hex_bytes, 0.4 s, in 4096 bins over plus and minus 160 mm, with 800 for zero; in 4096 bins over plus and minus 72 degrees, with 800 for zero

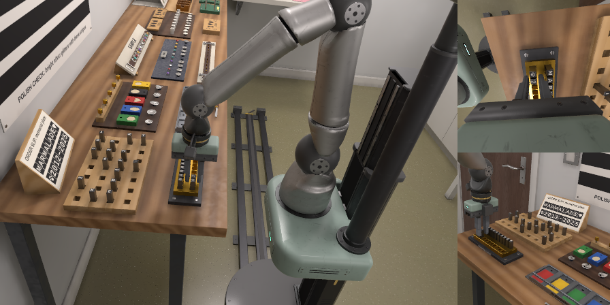R -21 637 722, 1 100 0, -100 1 -1, 19. Base. Camera 687, 7 60 79, 99 -11 0

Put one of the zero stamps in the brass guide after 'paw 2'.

7FD8126EB7FB804823D41800800800
